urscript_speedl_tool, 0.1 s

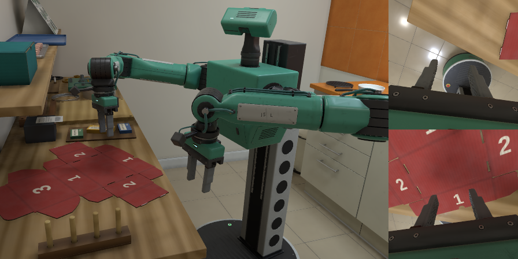R -283 414 1087, 4 100 -8, -58 9 81, 55. L 27 427 781, -7 100 4, -59 -8 81, 55. Base. Camera 538, 1 34 94, 100 -4 0

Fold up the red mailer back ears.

speedl(in_tool([0.051, 0.123, 0.062, 0.21, -0.07, -0.18]), a=5) # right
rq_move(160) # right
speedl(in_tool([0.056, 0.240, 0.083, -0.21, 0.01, -0.19]), a=5) # left
rq_move(158) # left
set_base([0.000, 0.000, 0.00])
